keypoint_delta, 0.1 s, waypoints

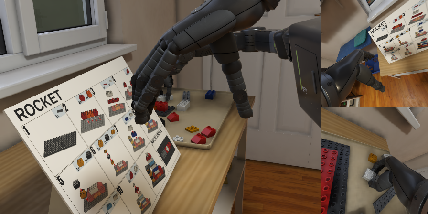R 4 382 1261, 0 100 0, -61 0 80, 27, tips 15 25 124, 24 68 126, 6 68 125, -10 40 65, -22 39 59. L 37 127 364, 0 100 0, 100 0 -10, 96, tips 15 12 123, 21 -106 124, 4 -106 125, -13 -107 122, -28 -104 102. Base. Camera 406, -1 32 95, 100 3 0

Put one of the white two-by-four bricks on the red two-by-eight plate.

R499486499491499512510499486t503533487i498484495m499485493r500500497l501500499 L500500500 B500500500
